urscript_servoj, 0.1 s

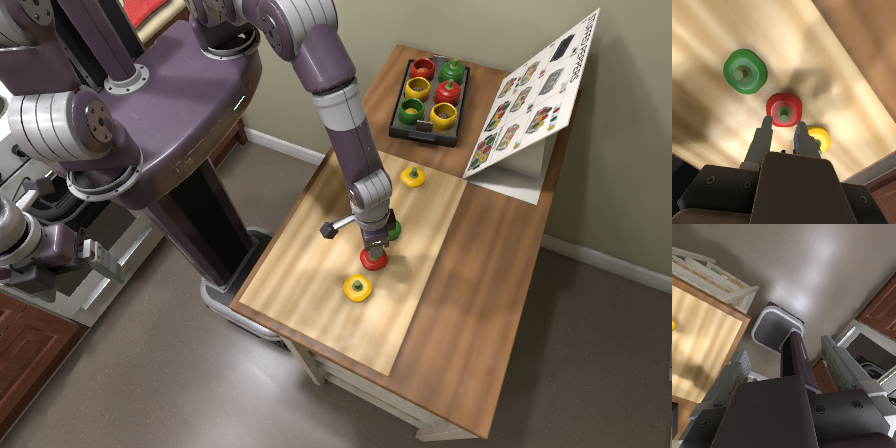R joints 61 -19 32 134 0 33 -13, 158 -362 316, 0 -1 -100, -74 -67 0, 94. L joints -26 66 5 81 -8 27 69, 489 -6 87, 5 4 -100, 59 -81 -1, 30. Torso joints 887. Base. Camera 628 -365 846, -27 42 -86, 89 45 -6
servoj([1.0618, -0.3297, 0.5580, 2.3339, 0.0040, 0.5710, -0.2285]) # right
rq_move(0) # right
servoj([-0.4530, 1.1524, 0.0872, 1.4156, -0.1354, 0.4627, 1.2029]) # left
rq_move(173) # left
set_torso([0.887])
set_base([0.000, 0.000, 0.0000])

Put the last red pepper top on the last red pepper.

servoj([-0.4534, 1.1906, 0.0910, 1.3855, -0.1387, 0.4513, 1.2069]) # left
set_base([0.000, 0.000, 0.0001])
